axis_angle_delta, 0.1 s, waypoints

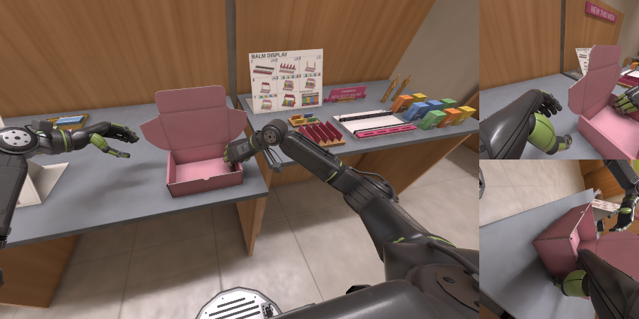R 558 -120 871, 54 -5 -84, -8 99 -10, 3, tips 20 49 123, 21 68 124, 4 66 124, -13 65 121, -28 67 109. L 587 229 994, -4 -67 -74, -93 30 -22, 50, tips 15 -14 124, 21 -80 125, 4 -79 125, -13 -80 122, -27 -82 109. Base. Camera 98 -18 1356, 68 -16 -71, -23 -97 0

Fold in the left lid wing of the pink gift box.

right position: 0.0 -0.1 -1.5; rotation: -0.83 0.56 0.02 1.0; gripper: 0.0; thumb: 0.0 2.8 -1.7; index: 0.0 -1.3 -0.3; middle: 0.1 -0.6 -0.2; ring: 0.0 -0.3 -0.1; little: 0.0 0.0 0.0
left position: 2.2 0.5 0.0; rotation: -0.62 0.42 0.66 13.5; gripper: 5.1; thumb: 0.1 -0.1 0.0; index: 0.0 0.0 0.0; middle: 0.0 0.0 0.0; ring: 0.0 -0.1 0.0; little: 0.0 0.0 0.0
base: 0.0 0.0 0.0
